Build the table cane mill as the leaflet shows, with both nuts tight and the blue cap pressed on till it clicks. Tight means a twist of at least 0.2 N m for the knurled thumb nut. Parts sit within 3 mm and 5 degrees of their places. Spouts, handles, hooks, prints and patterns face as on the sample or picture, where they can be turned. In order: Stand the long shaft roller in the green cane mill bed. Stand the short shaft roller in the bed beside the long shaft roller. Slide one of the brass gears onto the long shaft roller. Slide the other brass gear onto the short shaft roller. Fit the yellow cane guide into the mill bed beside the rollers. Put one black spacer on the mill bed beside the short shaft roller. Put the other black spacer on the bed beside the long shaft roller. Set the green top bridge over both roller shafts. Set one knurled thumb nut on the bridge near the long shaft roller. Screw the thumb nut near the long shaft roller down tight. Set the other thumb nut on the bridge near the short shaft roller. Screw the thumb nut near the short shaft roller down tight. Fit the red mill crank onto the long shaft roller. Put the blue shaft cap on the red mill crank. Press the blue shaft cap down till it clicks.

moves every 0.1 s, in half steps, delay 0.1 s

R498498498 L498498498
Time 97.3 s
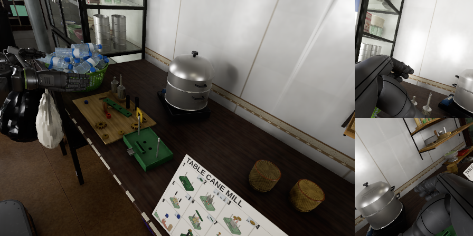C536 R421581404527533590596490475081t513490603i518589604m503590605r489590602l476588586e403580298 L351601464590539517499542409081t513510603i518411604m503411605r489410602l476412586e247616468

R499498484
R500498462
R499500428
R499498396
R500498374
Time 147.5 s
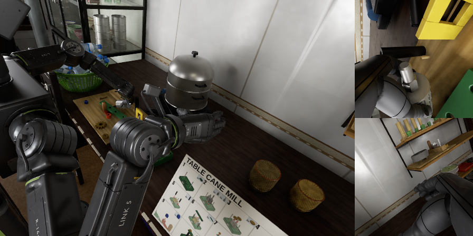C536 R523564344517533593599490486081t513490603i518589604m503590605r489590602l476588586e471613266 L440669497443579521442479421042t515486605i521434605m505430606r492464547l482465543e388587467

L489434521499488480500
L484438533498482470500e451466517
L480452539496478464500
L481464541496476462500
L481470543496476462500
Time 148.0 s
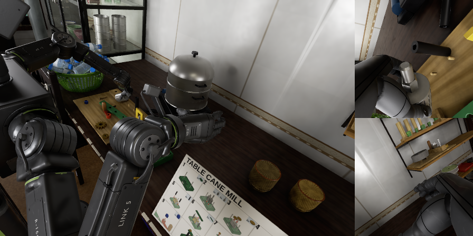C536 R523564344517533593599490486081t513490603i518589604m503590605r489590602l476588586e470613266 L438658504460591512449489414042t514487605i521434605m505430606r492464547l482465543e376580471

L481474543498476462500
L479476541498476462500
L479476541497476460500
L477478542497476460500
L479478541498476462500
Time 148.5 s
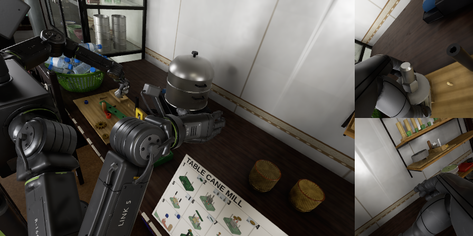C536 R523564344516533593599490486081t513490603i518589604m503590605r489590602l476588586e470613266 L435655513487599504465499406042t514487605i521434605m505430606r492463546l482465543e363582474

L478480539498476462500e454506503
Re500496500 L478482539498476462500e458508503
L478484539497476460500e458508501
L478486539495476460500
L478486539495476460500
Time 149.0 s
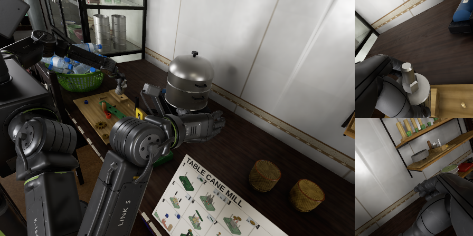C536 R523564344517533593599490486081t513490603i518589604m503590605r489590602l476588586e470613266 L432653523517599501483504402042t513487604i521435605m505430606r492463546l482465543e353584474

L478488539498476462500
L476492540498474462500
L478502537498476462500
L480514533498478464500
L485528523498484476500
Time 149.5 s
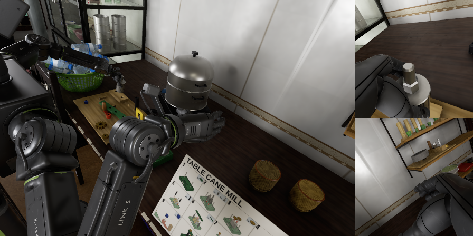C536 R523564344517533593599490486081t513490603i518589604m503590605r489590602l476588586e470613266 L429654532545589503503502400042t511487604i521435605m505430606r492463546l482465543e346590474

L493538508
L496528500
hold
L498496496
hold
